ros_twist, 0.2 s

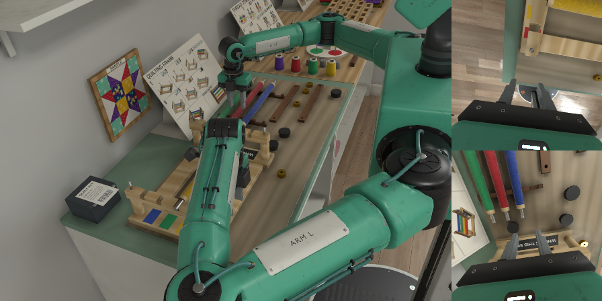R 619 -293 974, 0 0 -100, -100 7 0, 37. L 442 201 1011, 0 0 -100, -9 -100 0, 46. Base. Camera 159 780 1677, 35 -71 -61, -92 -37 -10

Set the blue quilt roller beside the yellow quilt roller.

right_twist: {linear: {x: 0.010, y: -0.278, z: -0.047}, angular: {x: 0.00, y: 0.00, z: 0.00}}
right_gripper: {position: 0.037}
left_twist: {linear: {x: 0.000, y: 0.000, z: 0.000}, angular: {x: 0.00, y: 0.00, z: 0.00}}
left_gripper: {position: 0.046}
cmd_vel: {linear: {x: 0.000, y: 0.000}, angular: {z: 0.00}}
